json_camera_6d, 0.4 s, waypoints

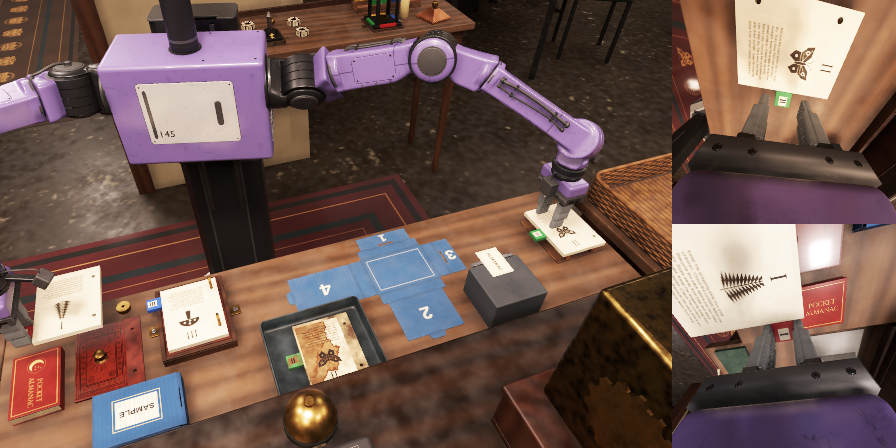R -564 194 898, 0 72 69, 34 65 -68, 27. L 490 -19 1149, 0 72 69, 33 65 -68, 40. Base. Camera 869, 0 -72 -69
{"right": {"position": [-0.564, 0.194, 0.898], "rotation": [0.941, -0.234, 0.246, 0.340, 0.652, -0.678], "gripper": 0.027}, "left": {"position": [0.490, -0.019, 1.149], "rotation": [0.943, -0.234, 0.238, 0.334, 0.653, -0.679], "gripper": 0.040}, "base": [0.000, 0.000, 0.000]}

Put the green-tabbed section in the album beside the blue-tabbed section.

{"right": {"position": [-0.564, 0.193, 0.898], "rotation": [0.941, -0.236, 0.244, 0.339, 0.653, -0.678], "gripper": 0.000}, "left": {"position": [0.478, 0.021, 1.181], "rotation": [0.943, -0.234, 0.238, 0.334, 0.654, -0.679], "gripper": 0.040}, "base": [0.000, 0.000, 0.000]}
